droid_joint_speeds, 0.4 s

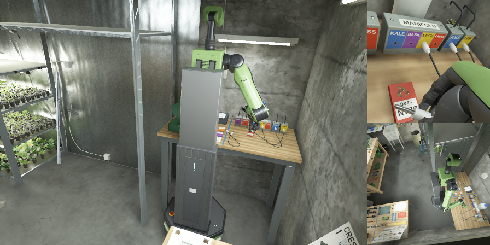R joints -30 33 114 -64 72, 304 -348 945, 0 13 -99, 66 -75 -10, 9, tips 15 33 125, 23 56 126, 5 57 125, -10 42 56. Torso joints 936. Base. Camera -1387 -258 1688, 88 25 -40, 29 -96 4

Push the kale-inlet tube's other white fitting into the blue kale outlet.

[0.43, -0.19, -0.22, -0.49, 0.29, 1.00, 0.000, 0.000, 0.000, 0.000, 0.000, 0.000, 0.000, 0.000, 0.000, 0.000, 0.000, 0.000, 0.000, 0.000, 0.000, 0.000]
